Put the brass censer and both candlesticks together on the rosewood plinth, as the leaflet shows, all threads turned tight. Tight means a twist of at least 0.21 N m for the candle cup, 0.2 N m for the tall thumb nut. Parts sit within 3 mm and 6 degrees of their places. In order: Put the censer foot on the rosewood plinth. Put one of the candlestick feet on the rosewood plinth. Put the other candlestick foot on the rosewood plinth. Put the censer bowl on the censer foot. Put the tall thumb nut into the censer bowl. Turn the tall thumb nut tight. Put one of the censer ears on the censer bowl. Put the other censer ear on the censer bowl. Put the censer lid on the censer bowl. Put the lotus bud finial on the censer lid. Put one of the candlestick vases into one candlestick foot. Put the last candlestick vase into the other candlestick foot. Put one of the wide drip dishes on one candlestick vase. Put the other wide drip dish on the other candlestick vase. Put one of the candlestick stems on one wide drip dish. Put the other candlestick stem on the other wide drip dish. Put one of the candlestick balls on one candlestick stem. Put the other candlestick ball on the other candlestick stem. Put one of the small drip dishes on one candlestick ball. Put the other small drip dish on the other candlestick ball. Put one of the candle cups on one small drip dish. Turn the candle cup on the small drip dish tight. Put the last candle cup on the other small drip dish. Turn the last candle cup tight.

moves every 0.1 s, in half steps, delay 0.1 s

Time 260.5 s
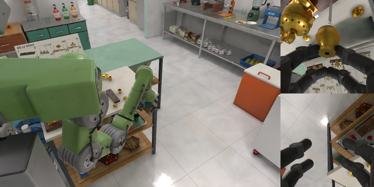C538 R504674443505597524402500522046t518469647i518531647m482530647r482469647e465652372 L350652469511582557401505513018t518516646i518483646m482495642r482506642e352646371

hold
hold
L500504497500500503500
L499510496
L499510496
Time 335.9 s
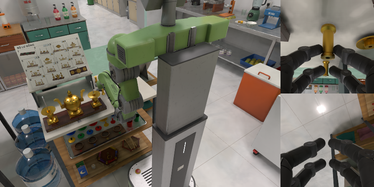C538 R579692586497597524401500489004t519490646i518510646m482510647r482490647e567671507 L419712545470575559411501454015t519516646i518485646m482490645r482511645e473686443

Lt500503500i500497500m500497500r500503500
Lt500505500i500494500m500493501r500507501
Lm500492501r500508501
Lt500503500i500496500m500493501r500507501
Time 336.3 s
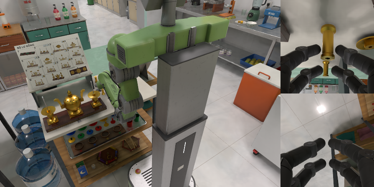C538 R579692586497597524401500489004t519490646i518510646m482510647r482490647e567671507 L419712545470575559411501454023t519520646i518481646m482485645r482516645e473686443

Lm500495501
hold
Li500499500m500498501r500502501
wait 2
L499500501490498495500
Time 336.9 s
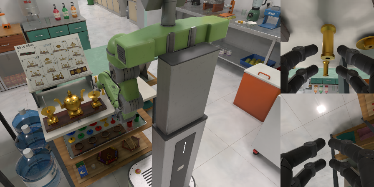C538 R579692586497597524401500489004t519490646i518510646m482510647r482490647e567671507 L419712545470575559411501454028t519522646i518478646m482478647r482522647e473686443

L497500503481496490500
L495498507477496489500
L495498507477496489500
L497498505475496487500
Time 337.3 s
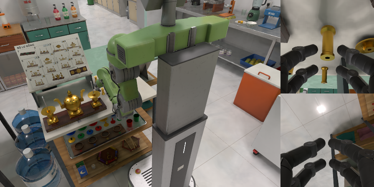C538 R579692586497597524401500489004t519490646i518510646m482510647r482490647e567671507 L418712546474583549412501452029t519522646i518478646m482478647r482523647e470684449

L497498503477494489500
L499498501485496492500
hold
hold
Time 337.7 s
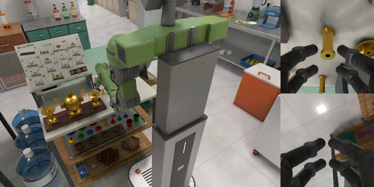C538 R579692587497597524401500489004t519490646i518510646m482510647r482490647e567671507 L418712547479591537414500450029t519522646i518478646m482478647r482523647e465680459

Lt500498500i500502500m500503500r500497500
Lt500496500i500504500m500505500r500495500
Lt500496500i500504500m500505500r500495500
Lt500496500i500504500m500505500r500495500
